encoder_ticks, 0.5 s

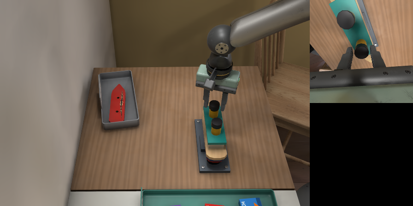R joints -17 33 -22 92 14 58 100, 590 18 151, 0 0 -100, 95 -31 0, 38. Torso joints 467. Base. Camera 743 828 929, 2 -72 -69, -100 -1 -2
1849,2423,1801,3099,2205,2703,3182,38,467,0,0,2048

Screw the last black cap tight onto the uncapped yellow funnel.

1967,2406,1966,3100,2097,2690,2527,38,467,0,0,2048
